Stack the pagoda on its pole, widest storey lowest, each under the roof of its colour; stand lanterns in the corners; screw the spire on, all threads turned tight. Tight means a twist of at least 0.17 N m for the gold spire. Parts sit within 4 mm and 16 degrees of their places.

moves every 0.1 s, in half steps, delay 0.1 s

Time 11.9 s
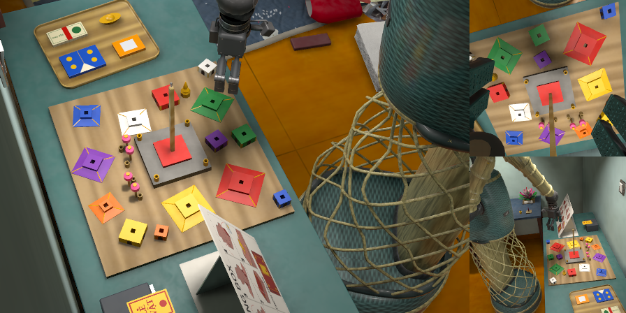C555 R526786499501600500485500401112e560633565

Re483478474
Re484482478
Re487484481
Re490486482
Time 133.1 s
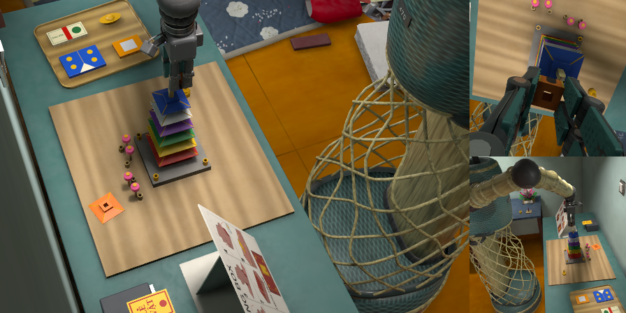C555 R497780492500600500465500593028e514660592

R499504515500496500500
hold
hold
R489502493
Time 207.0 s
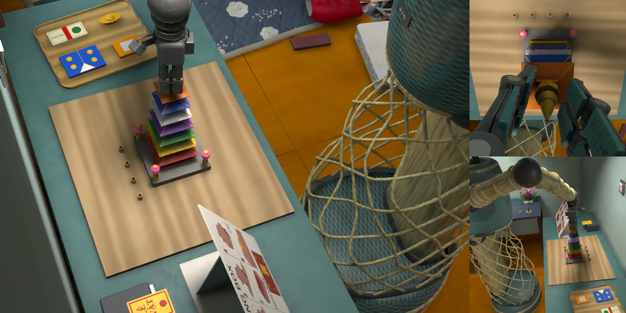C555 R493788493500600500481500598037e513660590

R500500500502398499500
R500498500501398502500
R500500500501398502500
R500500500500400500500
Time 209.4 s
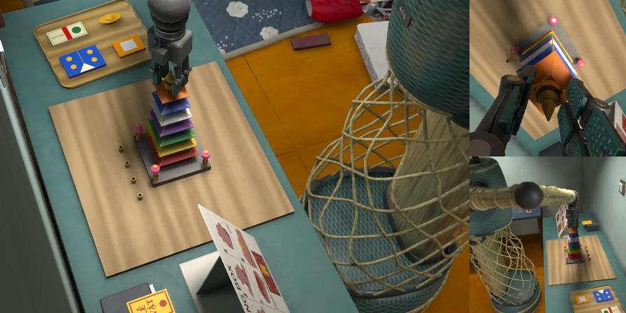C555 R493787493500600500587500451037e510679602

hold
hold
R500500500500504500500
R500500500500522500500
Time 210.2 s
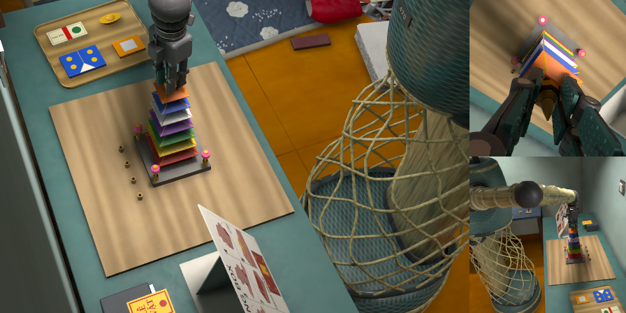C555 R494787493500600500563500423023e510678601

R500504500499554498500
R500504500499530498500
R500504500500512500500
hold
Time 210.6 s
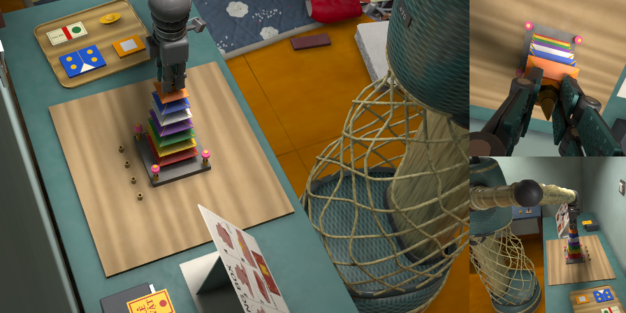C555 R494787493500600500535500406023e510677601

hold
R500506500500526500500
R500506500500556500500
R500506500499576498500
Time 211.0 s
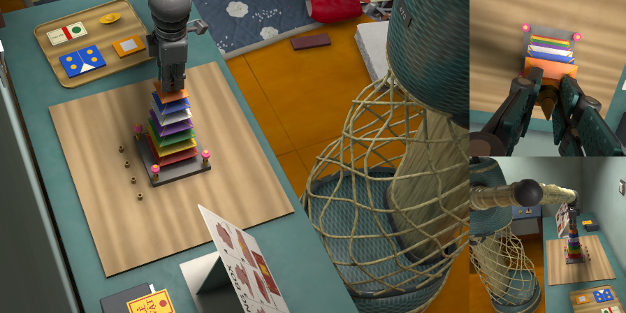C555 R494787493500600500521500402023e510677600

R500506500499588498500
R500506500499594498500
R500506500499594498500
R500506500500594500500
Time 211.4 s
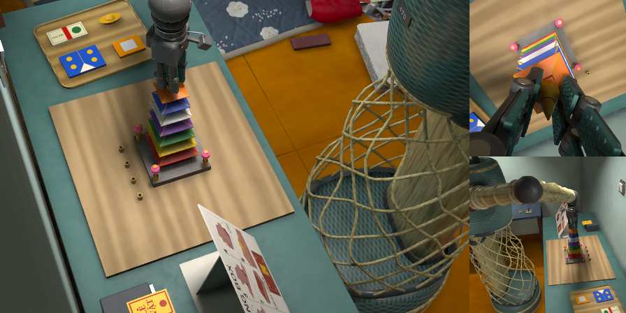C555 R494787493500600500456500410023e511674599

R500504500500592500500e500494494
R500504500499582498500
R500504500499566498500
R500504500500540500500
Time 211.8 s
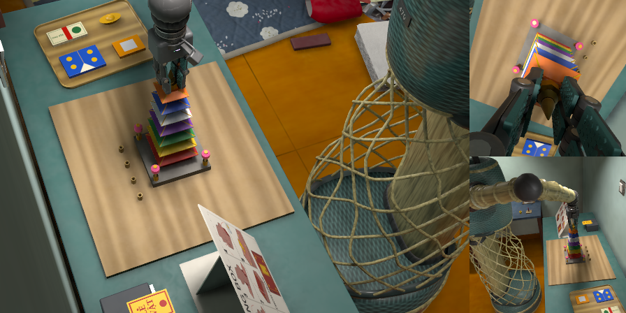C555 R493787493500600500409500459023e511672598

hold
hold
hold
R500504500500528500500
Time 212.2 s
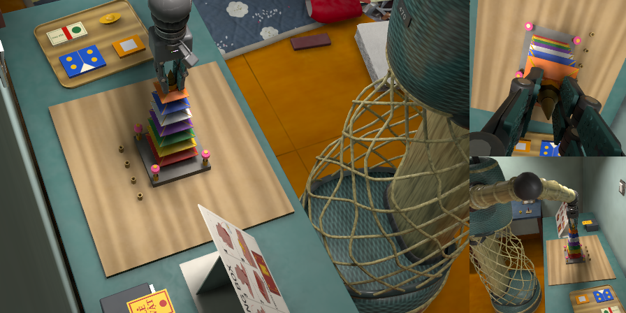C555 R493787493500600500406500465023e511671597

R500506500500558500500
R500506500499578498500
R500504500499588498500
R500504500500582500500
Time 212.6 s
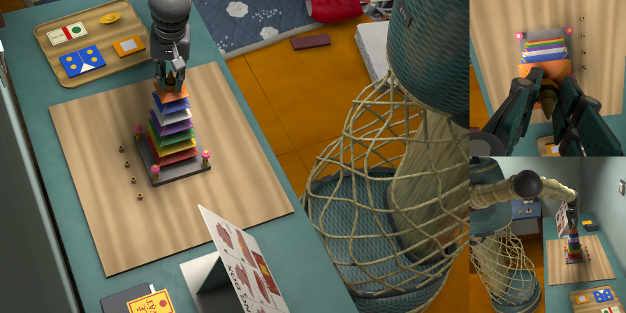C555 R493787493500600500401500511023e511670596

R499504498500566500500
R499504498500540500500
hold
hold
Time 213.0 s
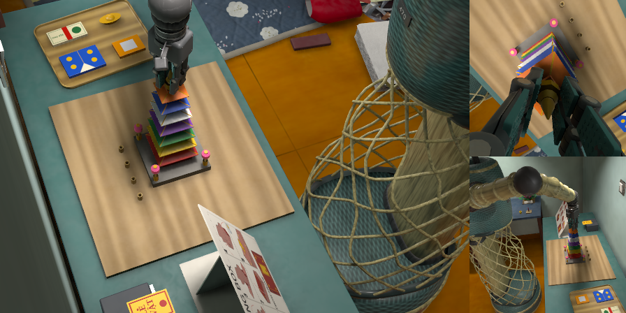C555 R493787493500600500413500549023e512667594

hold
R500504500500522500500
R500504500499546498500
R499504498499564498500
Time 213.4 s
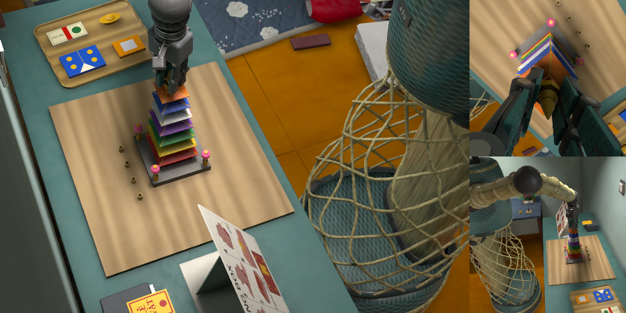C555 R493787493500600500419500559023e512666594

R499504498500572500500
R499504498500566500500
R499504498500554500500
R499504498500532500500
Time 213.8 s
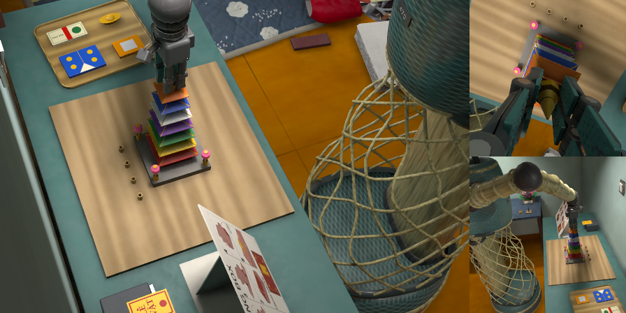C555 R493787493500600500457500590023e512663592

hold
R499504498500502500500
hold
hold
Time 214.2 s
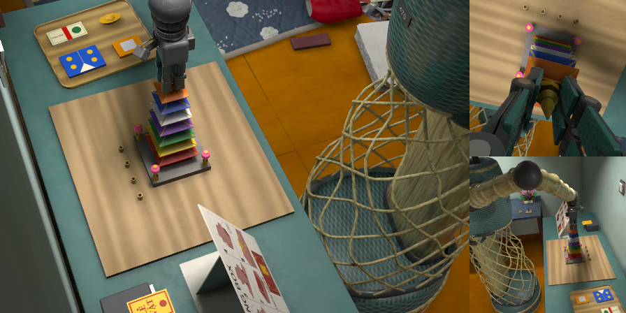C555 R493787493500600500466500594023e513662591

R499504498500528500500
R499506498499558498500
R499506498499578498500e501490491
R499504498500588500500
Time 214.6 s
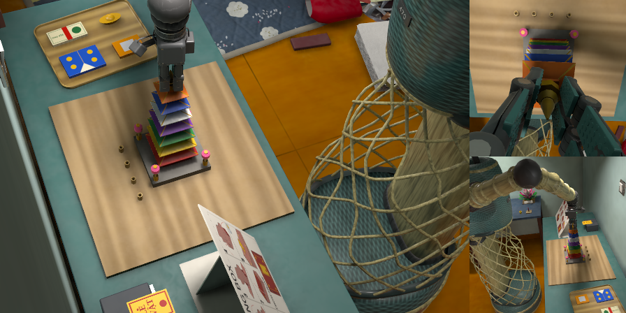C555 R493787493500600500494500600023e513661590

R499504498500582500500
R499504498500568500500
R499504498500540500500
hold
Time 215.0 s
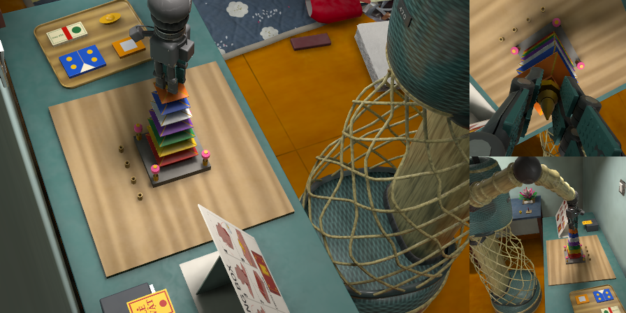C555 R493787493500600500547500588023e514657587

hold
R499504498500522500500
R499506498498546501500
R499506498498562501500
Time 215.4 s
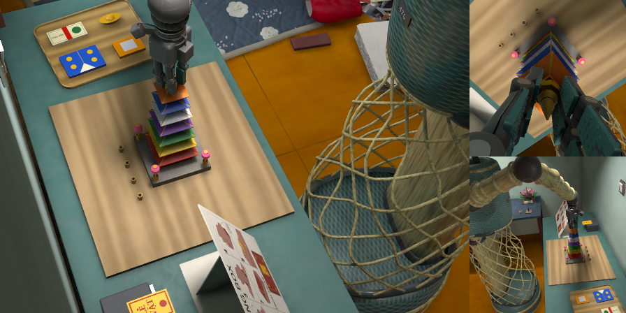C555 R493787493500600500559500580023e514656586

R499504498500570500500
R499504498499566498500
R499504498499556498500
R499504498500532500500
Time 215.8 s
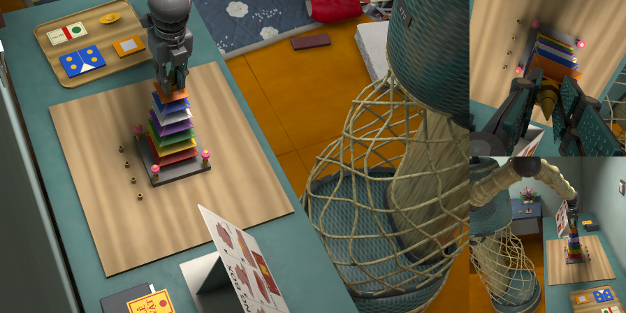C555 R493788493500600500590500543023e515651582

hold
hold
R499504498500502500514
hold
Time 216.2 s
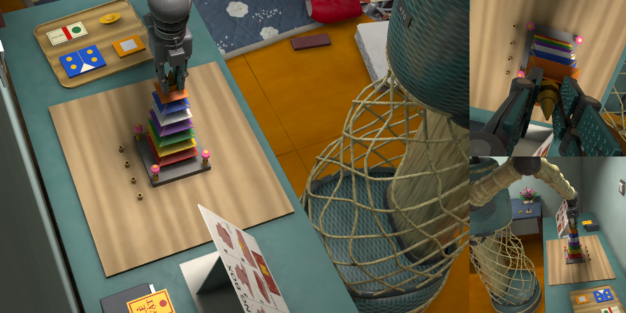C555 R493788493500600500594500535023e516650581

hold
hold
R502500499500494500500
R502498499500470500500
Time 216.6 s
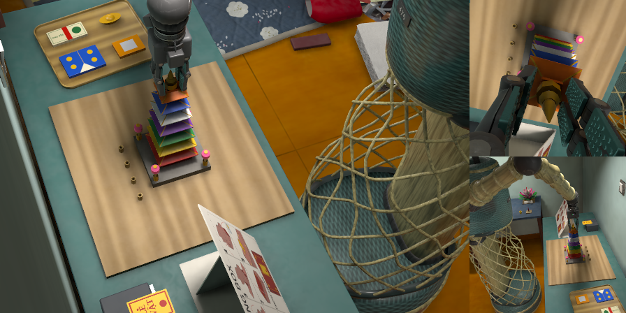C555 R493788493500600500594500535037e516650580

R500498500500444500500
R500500500500422500500
R500500500501408502500
R501500502501404502500
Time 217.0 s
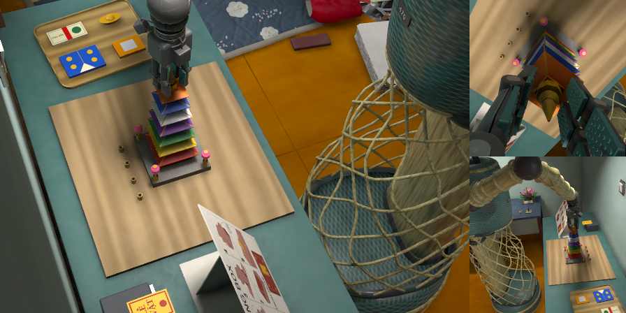C555 R493788493500600500567500574037e514654584

R502498499500402500500
R502500499500402500500
R500498500501404502500
R500500500501402502500
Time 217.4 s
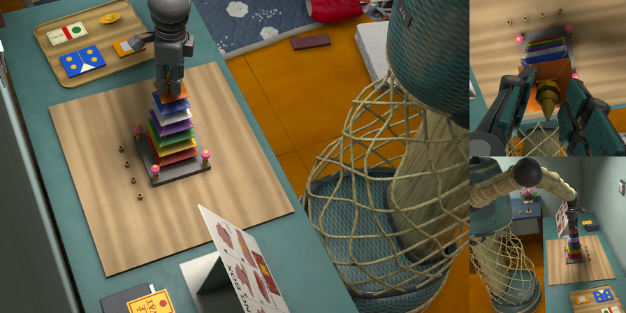C555 R493788493500600500500500600037e513660589

R501498497500402500500
R502498499500402500500
R500498500500404500500
R500500500501416502500
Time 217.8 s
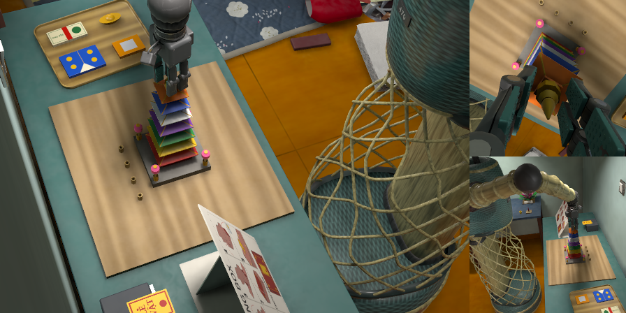C555 R494787493500600500432500573037e512664593

R499500498501430502500
R502500499500460500500
R502500499500488500500e498510507
hold
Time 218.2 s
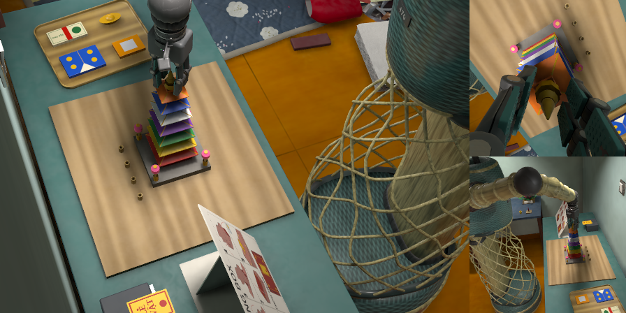C555 R493787493500600500408500539037e512667595

R500500500500500500481
hold
hold
hold
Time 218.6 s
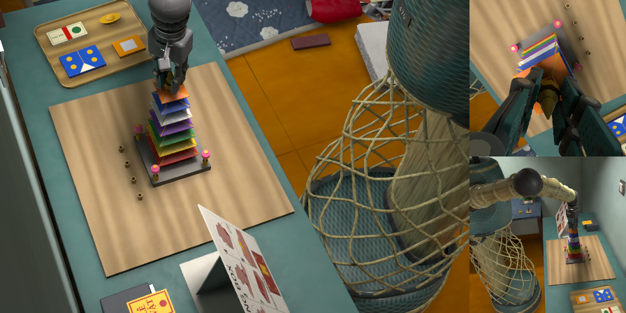C555 R493787493500600500408500539023e511668595

R500500500500504500500
R500500500500528500500
R500502500500556500500
R500504500500578500500
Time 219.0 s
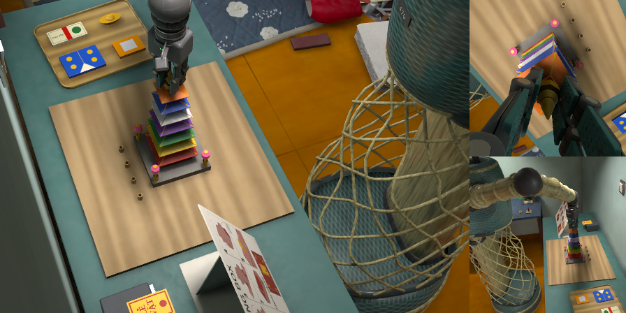C555 R493787493500600500414500551024e511668595

R500504500499590498500
R500504500499586498500
R500504500500570500500
R500502500500540500500
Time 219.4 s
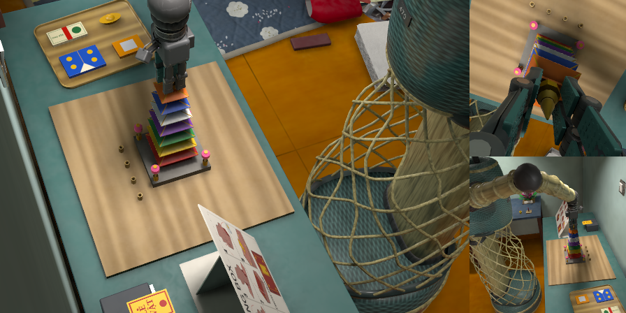C555 R493788493500600500459500591024e512664593

R500502500500516500500
hold
hold
hold
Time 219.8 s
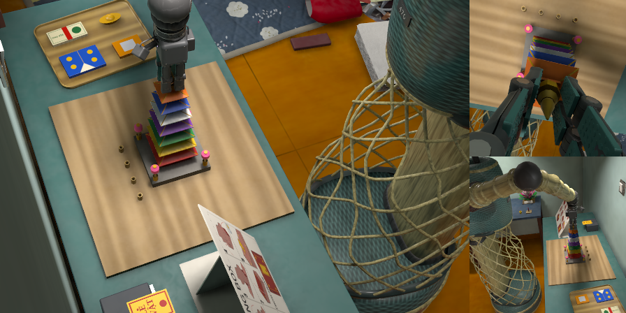C555 R493788493500600500470500595024e512663592

hold
hold
hold
hold
